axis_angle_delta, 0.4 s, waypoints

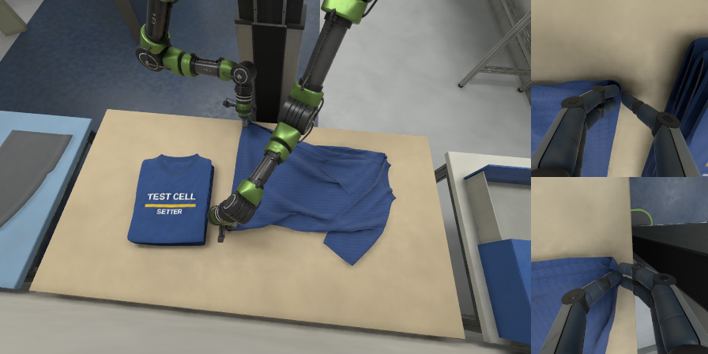R 137 -68 52, -17 0 -99, -99 -1 17, 0, tips 0 -7 144, 12 6 145, -12 7 146. L 586 -79 17, 0 1 -100, 8 -100 -1, 4, tips 0 11 145, 12 -10 147, -12 -10 146. Base. Camera 770 87 942, -39 -4 -92, -13 99 1

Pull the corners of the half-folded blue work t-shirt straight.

right position: 0.0 0.0 0.0; thumb: 0.0 0.7 -0.3; index: 0.0 -0.5 -0.2; middle: 0.0 -0.5 -0.2
left position: -0.3 -0.2 1.6; rotation: -0.34 0.92 -0.19 0.2; gripper: 1.6; thumb: 0.0 0.8 0.0; index: 0.0 -1.0 0.0; middle: 0.0 -0.9 0.0
